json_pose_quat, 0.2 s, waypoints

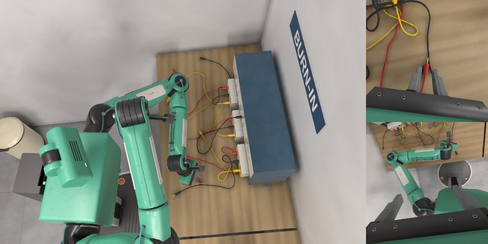R 314 147 650, -3 26 -97, 11 -96 -26, 110. L 463 99 57, 40 -12 -91, -28 -96 1, 23. Base. Camera 529 -246 1611, -9 38 -92, 100 5 -8
{"right": {"position": [0.314, 0.147, 0.650], "rotation": [0.131, -0.990, -0.057, 0.008], "gripper": 0.110}, "left": {"position": [0.463, 0.099, 0.057], "rotation": [0.035, 0.967, -0.136, 0.212], "gripper": 0.023}, "base": [0.000, 0.000, 0.000]}

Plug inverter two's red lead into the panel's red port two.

{"right": {"position": [0.314, 0.146, 0.650]}, "left": {"position": [0.454, 0.106, 0.048], "gripper": 0.028}}
